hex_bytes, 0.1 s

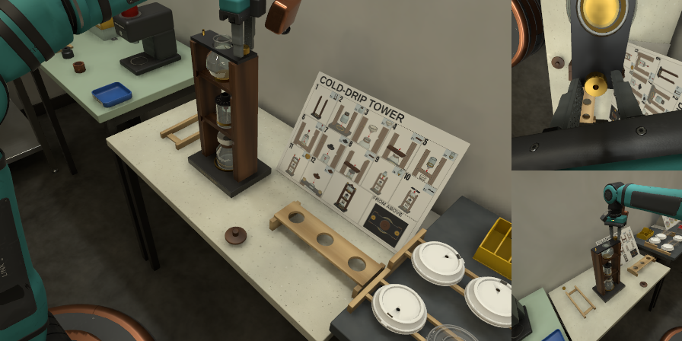R -24 403 854, -1 100 -1, 50 1 87, 35. Base. Camera 804, 0 67 75, 100 0 0

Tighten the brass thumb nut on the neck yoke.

7FD7FD7FE8017FF561AF7800800800
